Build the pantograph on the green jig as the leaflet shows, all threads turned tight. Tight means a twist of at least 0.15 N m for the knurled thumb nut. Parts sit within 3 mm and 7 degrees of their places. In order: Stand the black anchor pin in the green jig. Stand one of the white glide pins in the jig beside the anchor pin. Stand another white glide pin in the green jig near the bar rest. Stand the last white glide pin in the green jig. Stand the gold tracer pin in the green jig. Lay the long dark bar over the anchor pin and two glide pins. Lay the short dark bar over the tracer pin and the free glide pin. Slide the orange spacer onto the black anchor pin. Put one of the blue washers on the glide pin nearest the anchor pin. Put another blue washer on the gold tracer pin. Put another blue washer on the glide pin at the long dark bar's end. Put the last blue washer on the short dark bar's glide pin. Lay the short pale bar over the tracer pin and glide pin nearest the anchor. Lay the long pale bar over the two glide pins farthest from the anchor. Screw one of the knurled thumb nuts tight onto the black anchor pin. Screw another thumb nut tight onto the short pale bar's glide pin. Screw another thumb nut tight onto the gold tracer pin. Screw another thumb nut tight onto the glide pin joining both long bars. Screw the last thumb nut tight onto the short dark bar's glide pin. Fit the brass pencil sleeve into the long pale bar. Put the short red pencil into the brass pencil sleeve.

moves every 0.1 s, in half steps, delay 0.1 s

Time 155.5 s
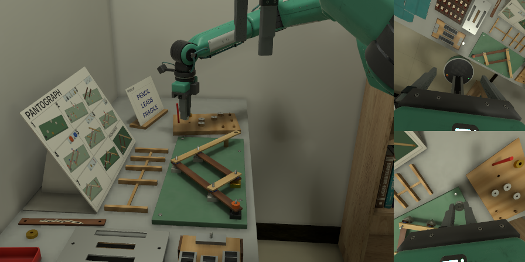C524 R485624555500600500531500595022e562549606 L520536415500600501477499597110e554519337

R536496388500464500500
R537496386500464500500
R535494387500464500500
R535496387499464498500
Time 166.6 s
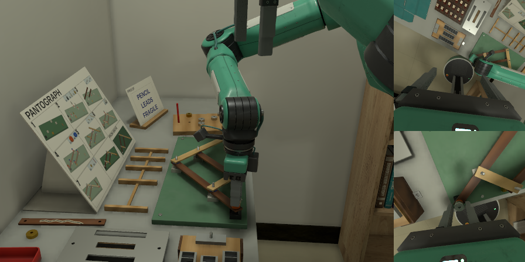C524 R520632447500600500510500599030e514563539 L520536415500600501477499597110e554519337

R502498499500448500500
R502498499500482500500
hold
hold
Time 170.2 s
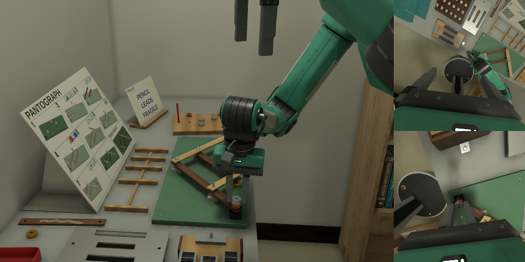C524 R520632446499600500402499519023e556611527 L521536415500600501477499597110e554519337

hold
R503504501500500500510
R504502501500474500508
R502500499500436500500
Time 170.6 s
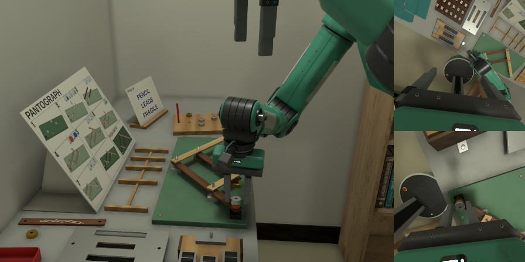C524 R521633447500600500401500514032e556611527 L520536415500600501477499597110e554519337

R500496500499410498500
R501498502499402498500
R501498502500402500500
R502498499500402500500
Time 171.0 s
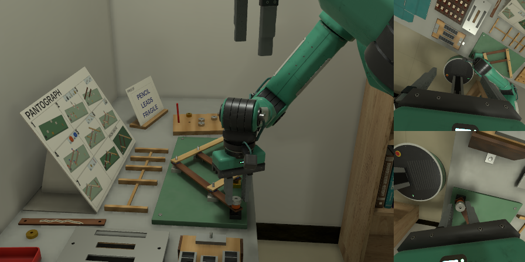C524 R520633447500600500410500457031e548606532 L520536415500600501477499597110e554519337

R502498499499402498500
R501498502499400498500
R501498502499402498500
R502498499499402498500
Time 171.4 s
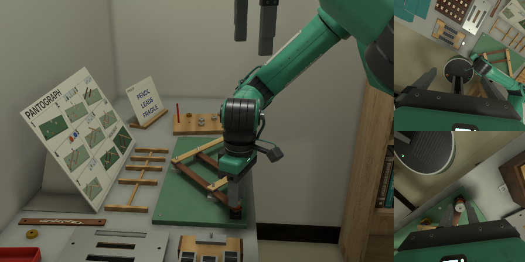C524 R520633447500600500461500408031e539597536 L520536415500600501477499597110e554519337

R502498499500402500500
R502498499498402501500
R502498499499402498500
R501498502499402498500
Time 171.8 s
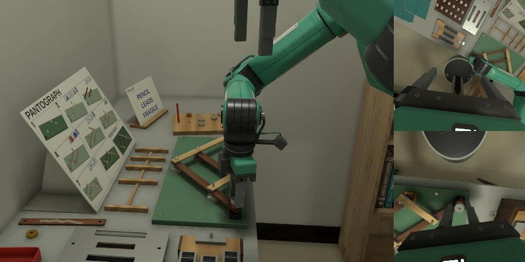C524 R521633446500600500531500405031e531589539 L520536415500600501477499597110e554519337

R502498499500402500500
R502498499500402500500
R502498499500402500500
R503498501499402498500
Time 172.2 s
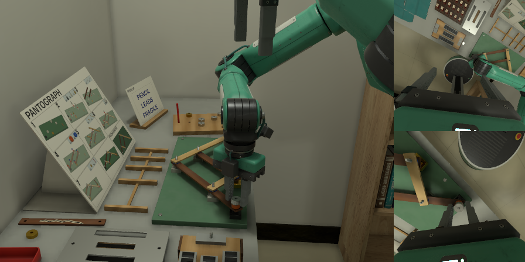C524 R520633446499600501590501456031e523579540 L520536415500600501477499597110e554519337

R503498501499402498500
R501498502500402500500
R502498499500402500500
R502498499500400500500
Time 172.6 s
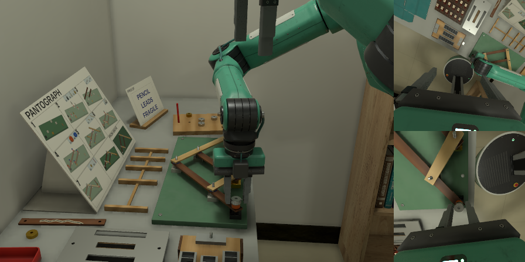C524 R521633447499600500599500517031e520573540 L520536415500600501477499597110e554519337

R502498499499402498500
R502498499499402498500
R502498499500402500500
R502498499500400500500
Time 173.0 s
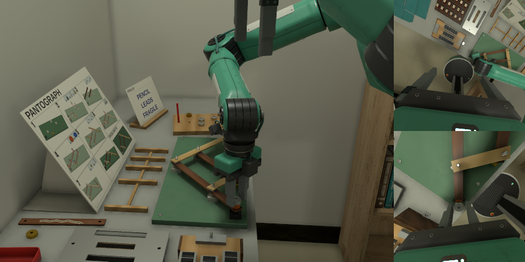C524 R521633446500600500564500577031e516566539 L520536415500600501477499597110e554519337

R502496499500400500500
R502498499500402500500
R503498501500408500500
R501498502500442500500
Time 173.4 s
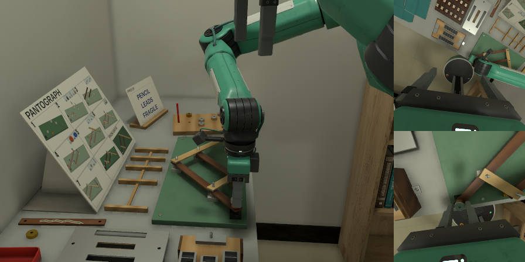C524 R521633446500600500497500600031e513560538 L520536415500600501477499597110e554519337

R501498502500478500500
R503500501
hold
R502498499500508500485
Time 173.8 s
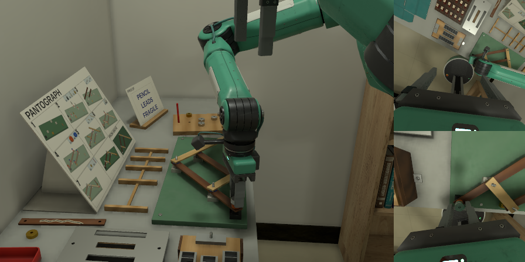C524 R521633446500600500480500598031e512558537 L520536415500600501477499597110e554519337

R502498499500540500500
R503498501500576500500
R503498501500596500500
R503498501500598500500
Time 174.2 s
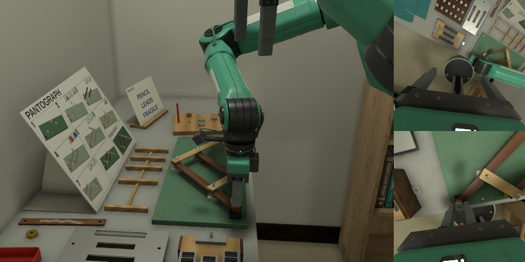C524 R521633446500600500516500599023e513560538 L520536415500600501477499597110e554519337

R503498501500598500500
R503500501500598500500
R503500503500600500500
R503498503500598500500
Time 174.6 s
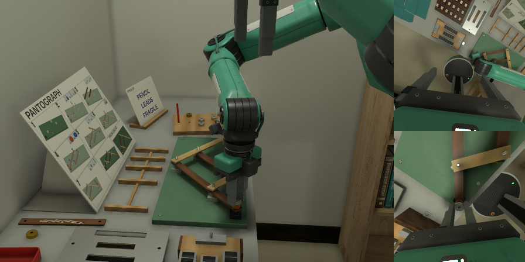C524 R520633446500600500577501564023e516567539 L520536415500600501477499597110e554519337

R503498503502598499500
R503498501502598499500
R504500501500600500500
R504500501500598500500
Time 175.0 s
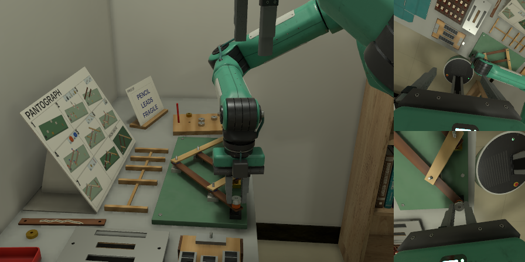C524 R520633446500600500600500498023e520573540 L520536415500600501477499597110e554519337

R504500501500598500500
R504498501500598500500
R504498501500598500500
R503500501499598498500
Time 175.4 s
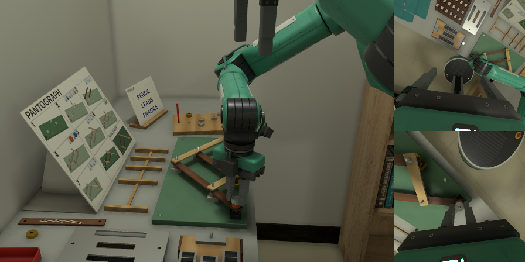C524 R520633446499600500574501433023e524580540 L520536415500600501477499597110e554519337

R503500501500598500500
R503500501500598500500
R503500501500598500500
R503498501500598500500
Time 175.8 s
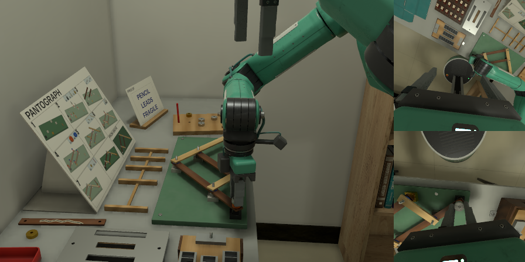C524 R520633446500600500504500400023e532590539 L520536415500600501477499597110e554519337

R503498501502600499500
R503498501502600499500
R503500501501598502500
R503500503501598502500
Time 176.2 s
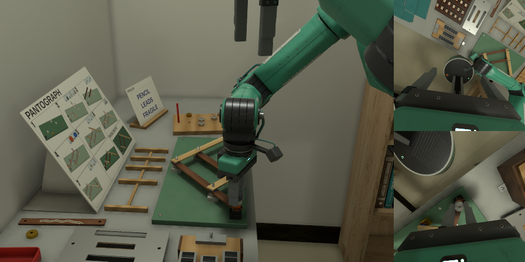C524 R520633446499600500437499423023e539598536 L520536415500600501477499597110e554519337

R505498503502598499500
R505498503502598499500
R504500501500598500500
R504500501500598500500
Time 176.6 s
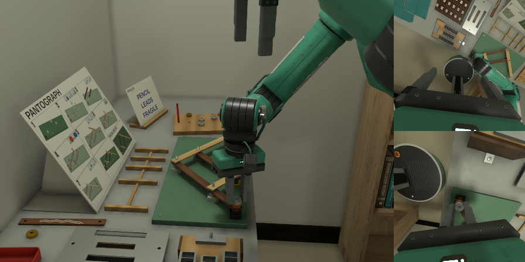C524 R520633447499600500404499474023e546604533 L520536415500600501477499597110e554519337

R504498501499582498500
R504498501499542498500
hold
R504498499502500499500
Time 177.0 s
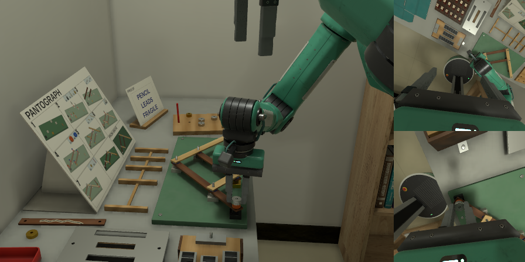C524 R520633447499600500402500520023e554609529 L520536415500600501477499597110e554519337

hold
hold
hold
R504498499499478498510
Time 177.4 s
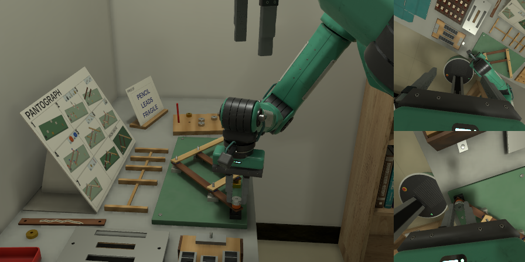C524 R520633447499600501402499520023e553609528 L520536415500600501477499597110e554519337

R504498499499440498508
R500498500497412499500
R499498503500402500500
R501498502500402500500
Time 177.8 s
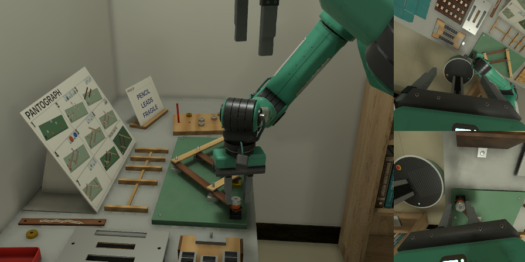C524 R520633446500600500403500475031e548606532 L520536415500600501477499597110e554519337

R502496499499402498500
R502496499499402498500
R503498501499402498500
R503498501499402498500
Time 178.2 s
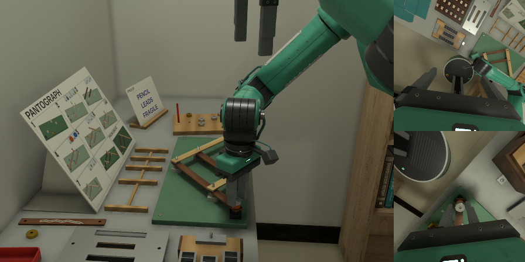C524 R521633446500600500451500413031e537595537 L520536415500600501477499597110e554519337

R500498500500404500500
R500496500498404501500
R502496499499404498500
R503498501499402498500
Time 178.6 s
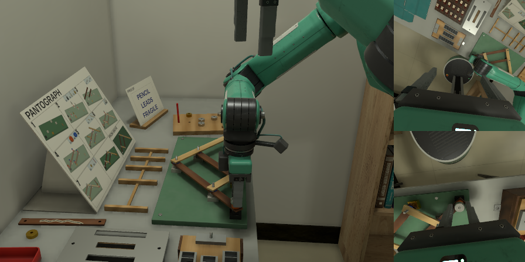C524 R520632446500600500510500401031e531589539 L520536415500600501477499597110e554519337

R503498501500402500500
R503498501500402500500
R502498499500402500500
R502498499499404498500
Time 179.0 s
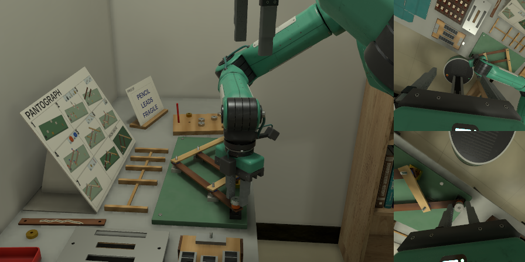C524 R521633447500600500573501431031e525581540 L520536415500600501477499597110e554519337

R500496500499402498500
R500496500500402500500
R502498499500402500500
R503498501500402500500
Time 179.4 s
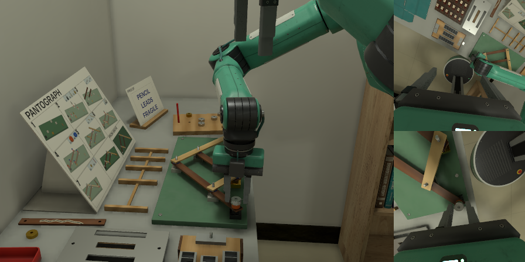C524 R521632446500600500600500495031e520574540 L520536415500600501477499597110e554519337

R503498501500402500500
R502498499499402498500
R502498499499402498500
R502496499500402500500
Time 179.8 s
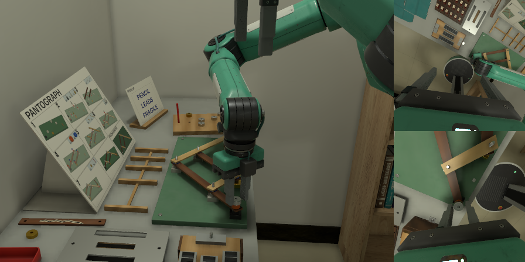C524 R521632446500600500573500568031e515565539 L520536415500600501477499597110e554519337

R502496499500402500500
R502498499500402500500
R502498499500404500500
R503498501500408500500
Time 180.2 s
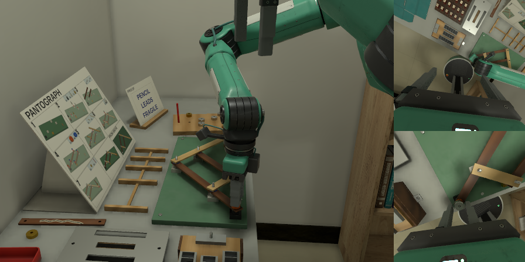C524 R521632446499600500511500599031e512559537 L520536415500600501477499597110e554519337

R503498501500438500500
R503498501500474500500
hold
hold
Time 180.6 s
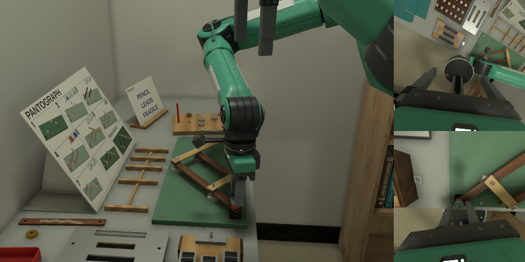C524 R521632446500600500483500599031e511556537 L520536415500600501477499597110e554519337

R500498500500504500485
R500500500500536500500
R503500501500574500500
R503500501500594500500
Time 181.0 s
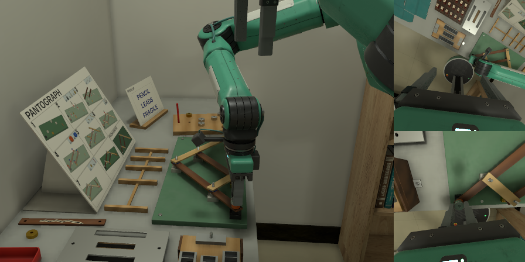C524 R521632446500600500509500600023e512559537 L520536415500600501477499597110e554519337

R503500501500598500500
R501500502500598500493
R501500504500598500500
R503500503500598500500
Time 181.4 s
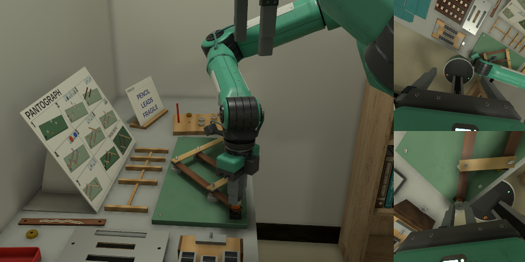C524 R521632446500600500565500576022e514563539 L520536415500600501477499597110e554519337

R503500503500598500500
R503500503502596499500
R503500501502598499500
R504502501502598499500
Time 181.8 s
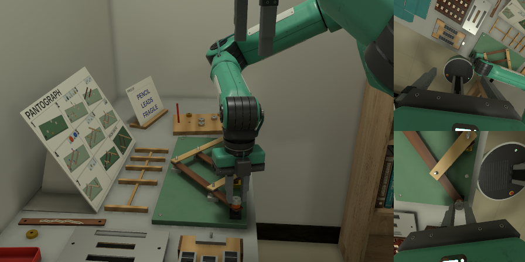C524 R520632446500600500599500516022e518570540 L520536415500600501477499597110e554519337

R504502501500598500500
R504502501500598500504
R503502501500598500500
R503502501500598500500
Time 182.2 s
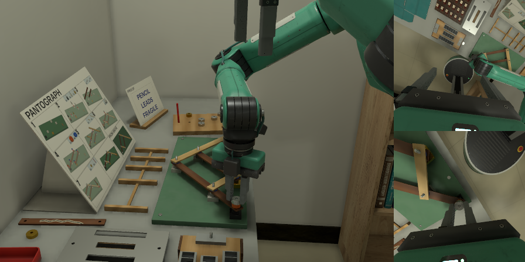C524 R520632446500600500585500447022e522577540 L520536415500600501477499597110e554519337

R503502501500598500500
R503502501500598500500
R503502501500598500500
R503502503500598500500
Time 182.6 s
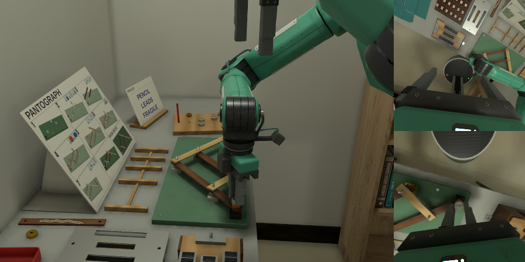C524 R520632446500600500521500402022e529586540 L520536415500600501477499597110e554519337

R505502503503596501500
R504502501503598501500
R503502501500598500500
R503502501500598500500
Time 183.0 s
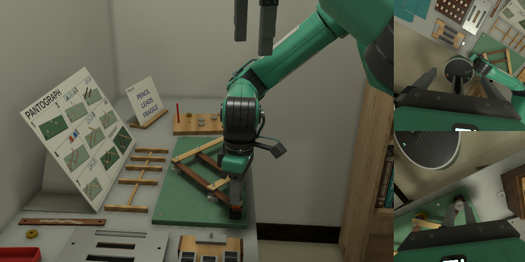C524 R520632446499600500461500408022e533592538 L520536415500600501477499597110e554519337

R504502501500598500500
R504504501500598500500
R504504501500596500500
R504504501502598499500
